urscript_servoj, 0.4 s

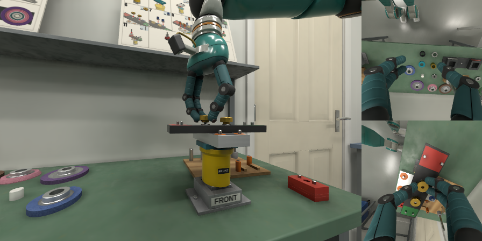R joints 136 74 -88 121 117 -86 54, 400 -151 172, 0 1 -100, 95 33 0, 13, tips 0 -16 145, 12 14 146, -12 15 146. L joints 144 90 -82 131 129 -96 -19, 320 210 233, 0 -1 -100, 4 100 -1, 64, tips 0 41 145, 12 -40 147, -12 -40 147. Torso joints 408. Base. Head -18 0. Camera 185 -28 160, 95 -31 0, -31 -95 0
servoj([2.3719, 1.2886, -1.5428, 2.1049, 2.0415, -1.4963, 0.9492]) # right
rq_move(228) # right
set_thumb([0.000, -0.016, 0.145]) # right
set_index([0.012, 0.014, 0.146]) # right
set_middle([-0.012, 0.015, 0.146]) # right
servoj([2.5114, 1.5693, -1.4273, 2.2864, 2.2474, -1.6670, -0.3318]) # left
rq_move(126) # left
set_thumb([0.000, 0.041, 0.145]) # left
set_index([0.012, -0.040, 0.147]) # left
set_middle([-0.012, -0.040, 0.147]) # left
set_torso([0.408])
set_base([0.000, 0.000, 0.0000])
set_head([-0.3147, 0.0012])

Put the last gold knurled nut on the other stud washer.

servoj([2.4680, 1.2815, -1.6616, 2.1032, 2.0708, -1.4410, 1.8296]) # right
rq_move(255) # right
set_thumb([0.000, 0.010, 0.131]) # right
set_index([0.012, -0.008, 0.136]) # right
set_middle([-0.012, -0.006, 0.136]) # right
set_index([0.012, -0.039, 0.147]) # left
set_middle([-0.012, -0.039, 0.147]) # left
set_base([0.000, 0.000, 0.0002])
set_head([-0.3132, 0.0012])
